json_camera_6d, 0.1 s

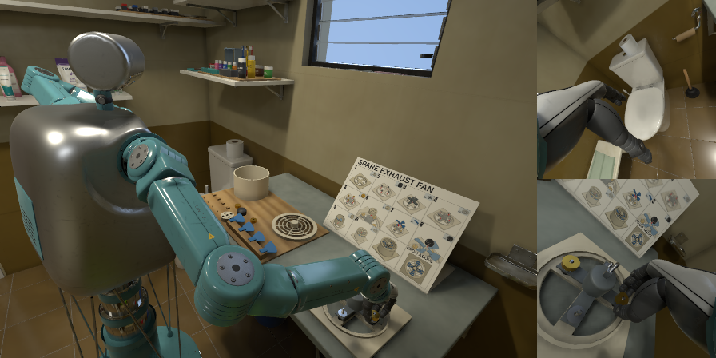R 264 337 685, -4 91 42, 85 -18 49, 25, tips 15 27 124, 24 67 125, 6 67 126. L -559 -111 1297, -4 91 42, -28 40 -87, 96, tips 15 12 123, 21 -106 124, 4 -106 125. Base. Camera 627, 4 -91 -42
{"right": {"position": [0.264, 0.337, 0.685], "rotation": [-0.518, -0.379, 0.766, 0.854, -0.183, 0.487], "gripper": 0.025, "thumb": [0.015, 0.027, 0.124], "index": [0.024, 0.067, 0.125], "middle": [0.006, 0.067, 0.126]}, "left": {"position": [-0.559, -0.111, 1.297], "rotation": [0.959, 0.151, -0.239, -0.280, 0.396, -0.874], "gripper": 0.096, "thumb": [0.015, 0.012, 0.123], "index": [0.021, -0.106, 0.124], "middle": [0.004, -0.106, 0.125]}, "base": [0.000, 0.000, 0.000]}

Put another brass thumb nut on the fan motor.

{"right": {"position": [0.264, 0.337, 0.685], "rotation": [-0.771, -0.297, 0.564, 0.636, -0.298, 0.712], "gripper": 0.025, "thumb": [0.015, 0.026, 0.124], "index": [0.024, 0.068, 0.126], "middle": [0.006, 0.067, 0.126]}, "left": {"position": [-0.559, -0.111, 1.297], "rotation": [0.959, 0.151, -0.239, -0.280, 0.396, -0.874], "gripper": 0.096, "thumb": [0.015, 0.012, 0.123], "index": [0.021, -0.106, 0.124], "middle": [0.004, -0.106, 0.125]}, "base": [0.000, 0.000, 0.000]}
